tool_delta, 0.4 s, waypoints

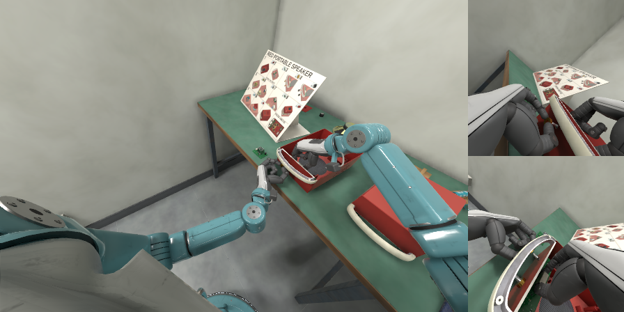R 235 429 366, 0 100 1, -53 -1 85, 8, tips 14 32 123, 15 66 125, 7 45 63. L 179 438 373, 88 0 48, 48 -1 -88, 3, tips 17 -34 107, 19 -58 108, 7 -44 66. Base. Head 29 46. Camera 479, 0 72 69, 100 0 0

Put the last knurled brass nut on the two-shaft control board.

R501499512501501500492t507543476i510456475m500500500 L500499508500500501498t501496498i501505497m500499498 B500500500
